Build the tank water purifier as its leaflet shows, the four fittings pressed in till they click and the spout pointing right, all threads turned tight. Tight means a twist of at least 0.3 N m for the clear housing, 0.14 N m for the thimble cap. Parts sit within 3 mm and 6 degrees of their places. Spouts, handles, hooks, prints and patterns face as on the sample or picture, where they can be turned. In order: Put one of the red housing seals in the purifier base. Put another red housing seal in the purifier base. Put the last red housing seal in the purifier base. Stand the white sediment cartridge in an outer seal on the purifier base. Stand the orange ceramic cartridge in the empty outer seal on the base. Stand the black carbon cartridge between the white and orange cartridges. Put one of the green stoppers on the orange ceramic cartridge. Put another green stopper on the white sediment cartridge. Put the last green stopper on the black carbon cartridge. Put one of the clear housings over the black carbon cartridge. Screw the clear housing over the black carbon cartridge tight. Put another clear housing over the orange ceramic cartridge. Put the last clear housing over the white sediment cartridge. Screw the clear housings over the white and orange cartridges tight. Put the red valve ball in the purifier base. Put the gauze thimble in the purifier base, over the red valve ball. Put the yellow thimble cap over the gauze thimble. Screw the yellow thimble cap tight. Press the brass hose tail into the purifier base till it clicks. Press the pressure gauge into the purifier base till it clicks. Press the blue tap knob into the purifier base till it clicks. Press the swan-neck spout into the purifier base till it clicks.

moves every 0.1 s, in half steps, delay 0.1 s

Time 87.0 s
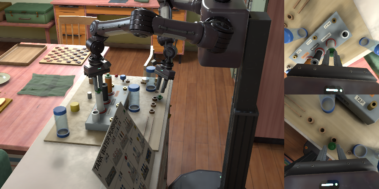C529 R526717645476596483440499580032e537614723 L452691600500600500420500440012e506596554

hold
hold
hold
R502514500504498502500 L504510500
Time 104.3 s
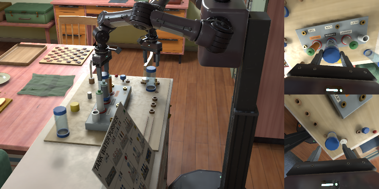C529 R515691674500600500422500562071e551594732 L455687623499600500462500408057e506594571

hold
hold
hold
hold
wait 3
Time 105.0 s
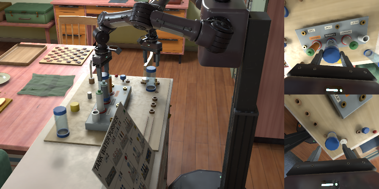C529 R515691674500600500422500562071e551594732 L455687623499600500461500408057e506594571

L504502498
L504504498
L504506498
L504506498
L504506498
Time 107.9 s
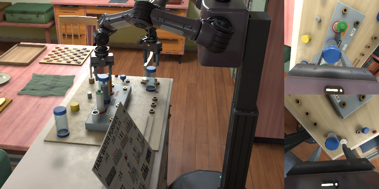C529 R515691674500600500422500562071e551594732 L455689624500600499600500492057e507592574

L504498496502608500500
L504498496502596500500
L504498496500578500500
L504498496500546500500
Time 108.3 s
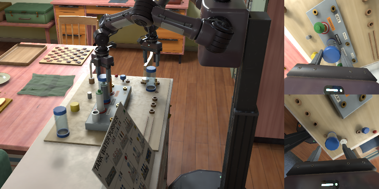C529 R515691674500600500422500562071e551594732 L455689623500600500561500421057e508589575

hold
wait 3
L504498496500500500510
L504498496500500500509
hold
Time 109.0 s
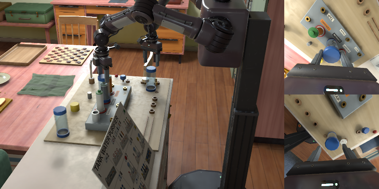C529 R515691674500600500422500562071e551594732 L455689623500600500556500417057e508589575

hold
hold
hold
L502500500500482500500
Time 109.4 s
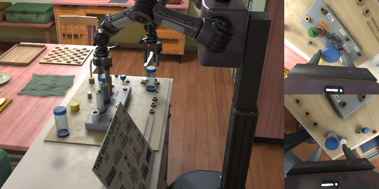C529 R515691674500600500422500562071e551594732 L455689623500600500556500417066e508589575

L502500500500450500500
L502498498500422500500
L504498496500402500500
L504498496500392500500
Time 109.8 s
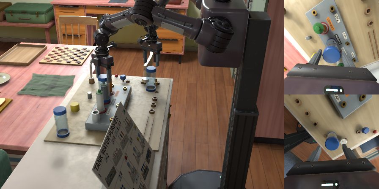C529 R515691674500600500422500562071e551594732 L455689623500600499586499449066e507593573

L502500496500388500500
L502500498500388502500
L504498498500388502500
L504498498500390500500e498518500
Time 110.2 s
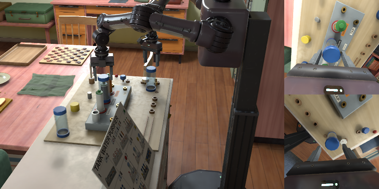C529 R515691674500600500422500562071e551594732 L455689623500600499595500532066e505599571

L504500496500390500500e501506506
L502498498500388500500
L502496498500388500500e501504506
L504500496500388500500e501498510
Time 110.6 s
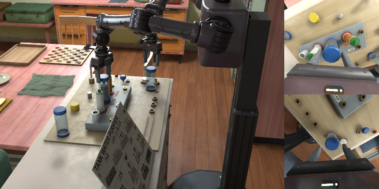C529 R515691674500600500422500562071e551594733 L455689623500600500538500593066e505600571

L504498498500388500500e501502506
L504498498500388500500e501504506
L502498496500388500500e501504506
L502498498500388500500e501504506
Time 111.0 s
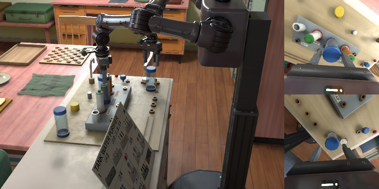C529 R515691674500600500422500562071e551594732 L455689623500600500445500584066e505599571

L504498498500388500500e501504506
L504498498500388500500e501504506
L502498496500388500500e501502508
L502498496500388500500e501502508
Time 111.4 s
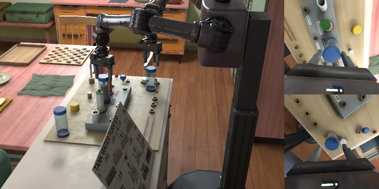C529 R515691674500600500422500562071e551594732 L455689623500600500403500523066e505599571

L504500498500390500500e501502508
L504500498500388500500e501504508
L504498496500388500500e499508508
L504498496500388500500e499508508
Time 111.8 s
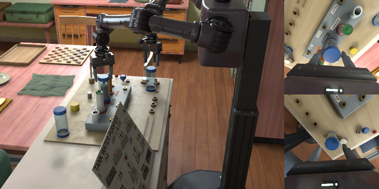C529 R515691674500600500422500562071e551594732 L455689623500600500419500442066e505599571

L502498496502388500500e499508506
L502500498502396500500
L504498498500410500500
L504500498500438500497
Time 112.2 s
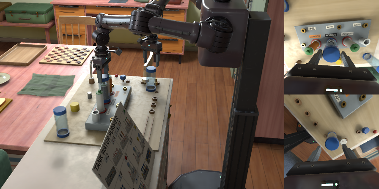C529 R515691674500600500422500562071e551594732 L455689623500600500487500401066e504602570

L504498498500472500496
hold
L504498498
L504498498500500500497
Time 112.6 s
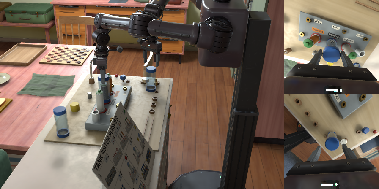C529 R515691674500600500422500562071e551594732 L455689623500600500507500400062e504603570

hold
L502500496502500500497
hold
hold
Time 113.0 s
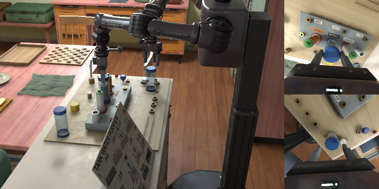C529 R515691674500600500422500562071e551594732 L455689623500600500507500400057e504603570

hold
L502500496500518500500
L502500496500548500500e503490512
L502500496500576500500
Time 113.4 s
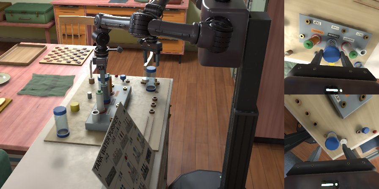C529 R515691674500600500422500562071e551594732 L455689623500600500490500400057e504602570

L502500496500596502500
L502500496500604502500e505478512
L502500496500606500500
L502500498500608500500
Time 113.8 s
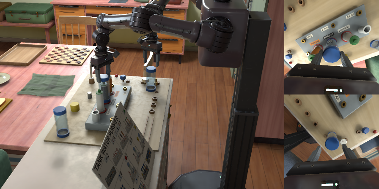C529 R515691674500600500422500562071e551594732 L455689623500600500424500435057e506597571

L504498498500608502500
L504498496500606502500
L502498496500606502500e503494512
L504498496500608502500e501502508
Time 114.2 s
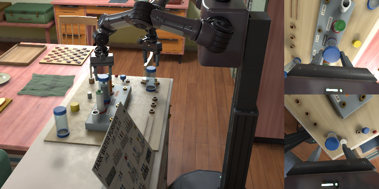C529 R515691674500600500422500562071e551594732 L455689623501600500402500522057e507593573

L504498496500606502500e499508506
L504498496500606502500e499506508
L504498498500608502500e501502508
L504498498500608502500e501504506
